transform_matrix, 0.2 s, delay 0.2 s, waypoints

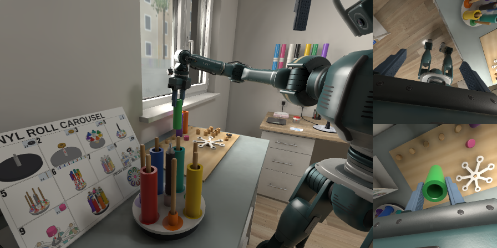R 443 -530 253, 6 -9 -99, -82 -57 0, 41. L 401 114 503, 0 0 -100, 0 -100 0, 110. Base. Camera 699 343 426, -31 -91 -29, -95 32 4
right matrix: 0.568 -0.821 0.061 0.443 -0.815 -0.571 -0.092 -0.530 0.111 0.003 -0.994 0.253; gripper: 0.041
left matrix: 1.000 0.001 0.000 0.401 0.001 -1.000 0.000 0.114 0.000 0.000 -1.000 0.503; gripper: 0.110
base: 0.000 0.000 0.000

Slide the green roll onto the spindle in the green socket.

right matrix: 0.759 -0.646 0.077 0.459 -0.642 -0.763 -0.072 -0.432 0.105 0.005 -0.994 0.283; gripper: 0.038
left matrix: 1.000 0.001 0.000 0.401 0.001 -1.000 0.000 0.115 0.000 0.000 -1.000 0.503
